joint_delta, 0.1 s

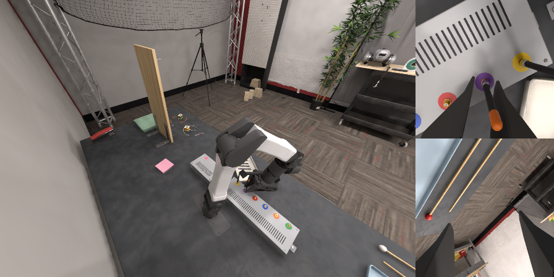R joints -9 -27 125 35 81 30, 363 -298 176, 74 4 -67, 37 81 46, 75. L joints 19 8 115 75 95 -12, 237 263 66, -27 18 -95, 52 85 1, 24. Camera -112 70 656, 44 63 -64, 82 -57 0

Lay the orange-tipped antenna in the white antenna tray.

L577470533483543363500
